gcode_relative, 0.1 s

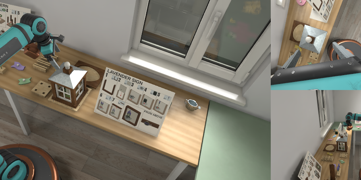R 500 -139 1124, 21 -26 -94, -89 -45 -7, 110. Base. Camera -251 -643 1953, 65 7 -76, 27 -95 15

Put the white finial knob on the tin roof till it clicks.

M2
